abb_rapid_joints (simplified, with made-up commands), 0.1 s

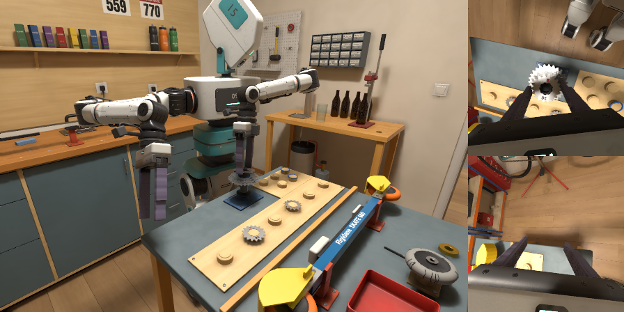R joints 81 84 -76 111 -115 79 -65, 493 -495 132, 44 -25 -86, -90 -12 -42, 96. L joints 105 -3 -96 93 -83 76 -54, 379 -128 122, 12 -13 -98, -50 85 -18, 75. Torso joints 361. Base. Camera 1025 -619 481, -77 53 -36, 57 82 0
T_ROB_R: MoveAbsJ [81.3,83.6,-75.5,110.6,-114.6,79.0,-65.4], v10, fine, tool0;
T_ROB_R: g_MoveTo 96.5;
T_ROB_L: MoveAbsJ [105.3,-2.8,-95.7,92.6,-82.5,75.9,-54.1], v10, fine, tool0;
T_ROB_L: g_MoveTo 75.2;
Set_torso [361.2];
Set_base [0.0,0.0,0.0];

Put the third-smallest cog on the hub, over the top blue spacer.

T_ROB_L: MoveAbsJ [105.0,-3.1,-95.9,92.2,-82.5,76.0,-54.2], v20, fine, tool0;
T_ROB_L: g_MoveTo 65.3;
